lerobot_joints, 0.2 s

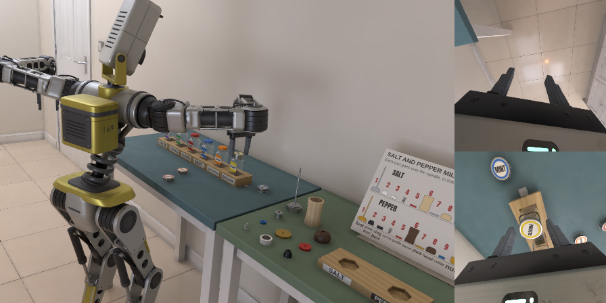R joints 106 70 -105 109 -85 88 153, 408 -332 128, 0 0 -100, -90 43 0, 63. L joints 68 117 -68 99 -80 90 -148, 215 594 163, 0 0 -100, -74 67 0, 63. Torso joints 422. Base. Camera -984 -1035 644, 83 45 -32, 50 -86 10
{"right_j1.pos": 105.5, "right_j2.pos": 69.6, "right_j3.pos": -104.8, "right_j4.pos": 108.5, "right_j5.pos": -84.8, "right_j6.pos": 88.0, "right_j7.pos": 153.4, "right_grip.pos": 57, "left_j1.pos": 67.9, "left_j2.pos": 117.0, "left_j3.pos": -68.3, "left_j4.pos": 99.3, "left_j5.pos": -80.1, "left_j6.pos": 90.0, "left_j7.pos": -148.2, "left_grip.pos": 58, "t1.pos": 422.5, "forward.pos": 0.0, "left.pos": 0.0, "turn_left.pos": 0.0}

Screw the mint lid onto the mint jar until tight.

{"right_j1.pos": 107.9, "right_j2.pos": 70.3, "right_j3.pos": -102.6, "right_j4.pos": 107.4, "right_j5.pos": -82.9, "right_j6.pos": 92.1, "right_j7.pos": 146.8, "right_grip.pos": 57, "left_j1.pos": 67.9, "left_j2.pos": 117.0, "left_j3.pos": -68.3, "left_j4.pos": 99.4, "left_j5.pos": -80.1, "left_j6.pos": 90.0, "left_j7.pos": -148.1, "left_grip.pos": 58, "t1.pos": 422.5, "forward.pos": 0.0, "left.pos": 0.0, "turn_left.pos": 0.0}
